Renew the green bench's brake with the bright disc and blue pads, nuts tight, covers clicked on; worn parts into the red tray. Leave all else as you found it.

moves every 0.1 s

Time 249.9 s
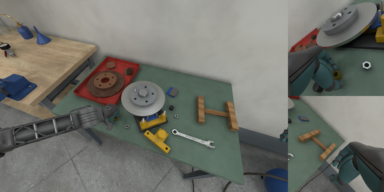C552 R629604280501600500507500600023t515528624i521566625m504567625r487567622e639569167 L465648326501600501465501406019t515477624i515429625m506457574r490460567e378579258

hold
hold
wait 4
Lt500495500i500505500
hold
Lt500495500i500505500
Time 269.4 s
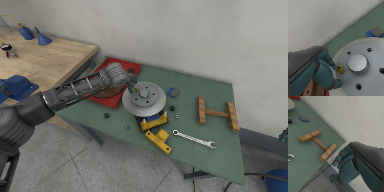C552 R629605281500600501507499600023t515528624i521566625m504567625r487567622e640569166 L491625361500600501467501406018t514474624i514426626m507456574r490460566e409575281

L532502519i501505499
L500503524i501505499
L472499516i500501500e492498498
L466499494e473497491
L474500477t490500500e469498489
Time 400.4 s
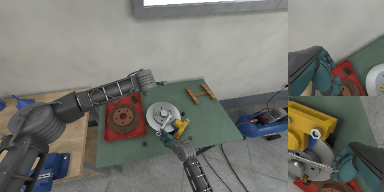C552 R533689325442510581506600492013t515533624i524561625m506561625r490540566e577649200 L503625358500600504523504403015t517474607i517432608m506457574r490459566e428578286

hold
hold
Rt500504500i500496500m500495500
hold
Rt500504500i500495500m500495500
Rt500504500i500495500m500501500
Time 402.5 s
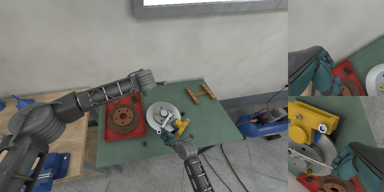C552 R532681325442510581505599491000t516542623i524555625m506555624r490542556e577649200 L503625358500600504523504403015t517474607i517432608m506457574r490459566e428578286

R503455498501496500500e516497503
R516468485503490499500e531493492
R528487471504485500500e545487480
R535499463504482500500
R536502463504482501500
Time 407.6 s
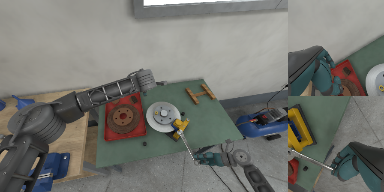C552 R576684285401511504511599509000t516542623i524555625m507555624r490543556e620628193 L503625358500600504523504403015t517474607i517432608m506457574r490459566e428578287

hold
hold
R500502501495501501500
R497505499491503501500
R485504495494510501500
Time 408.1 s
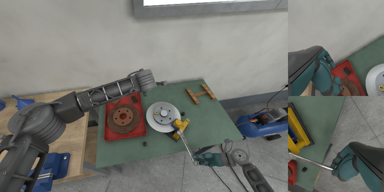C552 R575686285401510506510599501000t514542623i524555625m507555625r490543556e620628194 L503625358500600504523504403015t517474607i517432608m506457574r490459566e428578286

R472502491498520500500
R462501490500527500500
R457500493500529500500t504539475m498479487e477507455
R456500499500530500500
R456500503501530501500
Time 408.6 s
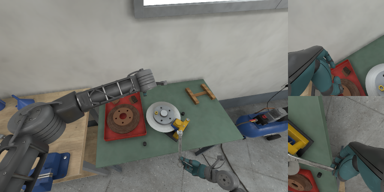C552 R555686283417511554509599495000t514542623i524554625m506555625r490543556e610631174 L503625358500600504523504403015t517474607i517432608m506457574r490459566e428578287

R460499507501528501500
R465498510500524501500
R472498510500519500500
R480499509500513500500
R489500506500506500500
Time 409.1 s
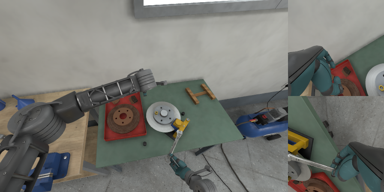C552 R542685287441510580505600492000t514542623i524554625m506555625r490543556e584639164 L503625358500600504523504403015t517474607i517432608m506457574r490459566e428578287

hold
hold
hold
R503500500500497500500
R508500497500494500500
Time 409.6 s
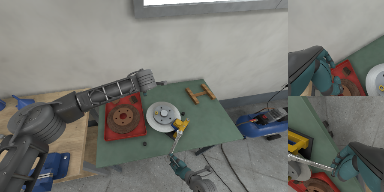C552 R543685287439509579505600492000t514542623i524554625m506555625r490543556e584639163 L503625358500600504523504403015t517474607i517432608m506457574r490459566e428578287

R507500497
hold
hold
hold
hold
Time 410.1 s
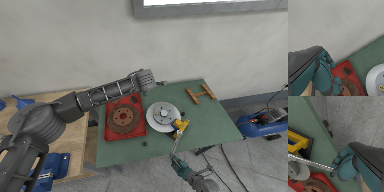C552 R544685286437510577506600492000t514542623i524554625m506555625r490543556e588638164 L503625358500600504523504403015t517474607i517432608m506457574r490459566e428578286

hold
hold
R501501500
Rt505539476i493474486
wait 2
R500499499
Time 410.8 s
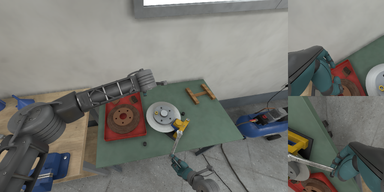C552 R545686286437510577506600492000t514541623i524554625m506555625r490543556e588638164 L503625358500600504523504403015t517474607i517432608m506457574r490459566e428578286

R500499498
R499500496
R498500495
R498500495
R499499496
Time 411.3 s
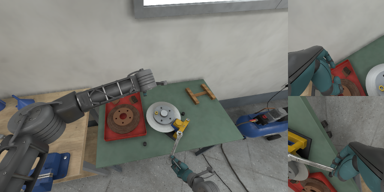C552 R544686284437510577506600492000t514541623i524554625m506555625r490543556e588637162 L503625358500600504523504403015t517474607i517432608m506457574r490459566e428578286

R500499497
hold
hold
R500500500
hold
R499498497502500498500
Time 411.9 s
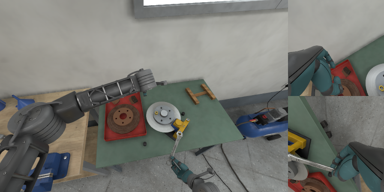C552 R544685283437510577506600493000t514541623i524554625m506555625r490543556e588637161 L503625358500600504523504403015t517474607i517432608m506457574r490459566e428578286

R498495493505500495500
R497492489505500495500
R497487489503500497500
R498488492
R499494496501500499500
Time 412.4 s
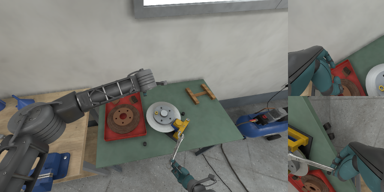C552 R543681279438509578512599498000t514541623i524554625m506555625r490543556e585634155 L503625358500600504523504403015t517474607i517432608m506457574r490459566e428578287

hold
hold
hold
R506490501500494500500
R514481502500487500500
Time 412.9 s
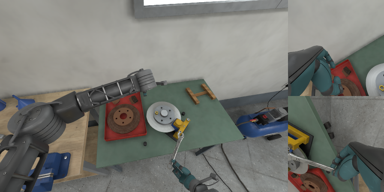C552 R544678278433509574512599499000t514541623i524554625m506555625r490543556e589633155 L503625358500600504523504403015t517474607i517432608m506457574r490459566e428578287

R530483504500480500500e557485522
R542491504500476500500t506539475i493474485e561480529
R548496504500473500500e558477534
R551497505500473500500e547480536
R551497506500473500500e534485538
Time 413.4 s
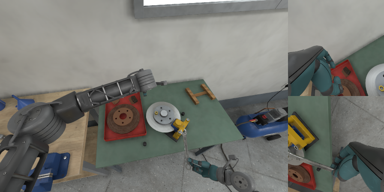C552 R567674279407510536513599503000t515541623i524554625m506555625r490543556e618623171 L503625358500600504523504403015t517474607i517432608m506457574r490459566e428578286

R550498506500472500500e525491541
R547502506500472501500
R542507505500474500500
R526515503500481500500
R509522501500490500500
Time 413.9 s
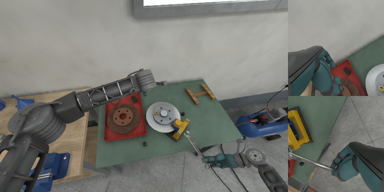C552 R587679280401510493509599508000t515541623i524554625m506555625r490543556e626621193 L503625358500600504523504403015t517474607i517432608m506457574r490459566e428578286

R499518499500496500500
hold
hold
hold
R499502502496499499500
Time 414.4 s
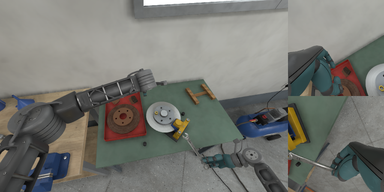C552 R586682280401510491510599507000t515541623i524554625m506555625r490543556e625623195 L503625358500600504523504403015t517474607i517432608m506457574r490459566e428578287

R498503504493499498500
R499502504
hold
R500500499500500500500
hold
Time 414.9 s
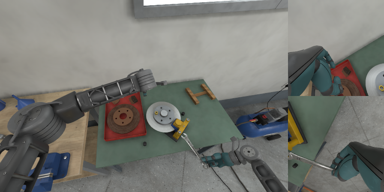C552 R586683281401511490511599501000t515541623i524554625m506555625r490543556e625623199 L503625358500600504523504403015t517474607i517432608m506457574r490459566e428578286

hold
R499500502
R497502503
R496502504500499500500
R496502504
